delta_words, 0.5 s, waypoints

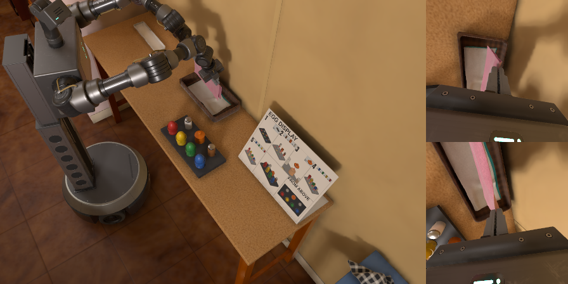R 28 1295 1277, 27 95 17, 80 -32 50, 2. L -80 1295 1451, 28 94 18, 81 -33 49, 2. Camera 1486, 1 82 58, 100 -1 0

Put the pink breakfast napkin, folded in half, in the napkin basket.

R right 64 down 20 away 23 tipaway 4 ccw 3 tipright 6 close 2 L right 55 down 21 away 17 tipaway 4 ccw 3 tipright 6 open 2
